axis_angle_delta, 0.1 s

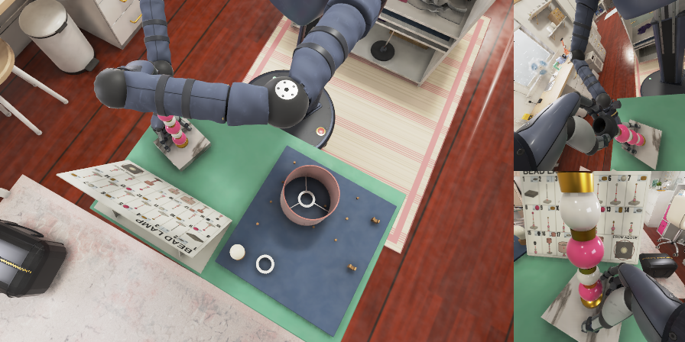R 551 41 43, -14 57 -81, 97 23 -1, 59, tips 16 -3 125, 15 98 125, 6 43 75, -10 41 66, -22 39 59. L 547 56 351, 1 -1 -100, 53 85 0, 31, tips 15 -23 124, 24 -68 126, 7 -70 125, -10 -43 56, -22 -42 51. Base. Camera 602 554 1081, -18 -24 -95, -80 60 0

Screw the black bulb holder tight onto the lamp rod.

right position: -0.2 -0.3 -1.3; rotation: -0.76 -0.65 0.01 0.8; gripper: 5.7; thumb: -1.2 0.1 -0.1; index: -0.1 -0.2 0.0; middle: 0.0 0.0 0.0; ring: 0.0 0.0 0.0; little: 0.0 0.0 0.0
left position: 0.2 0.0 -0.1; rotation: 0.02 0.00 -1.00 28.5; gripper: 1.6; thumb: 0.0 -2.1 -0.6; index: -0.2 1.3 -0.3; middle: 0.0 0.9 -0.3; ring: 0.0 0.0 0.0; little: 0.0 0.0 0.0
base: 0.0 0.0 0.0
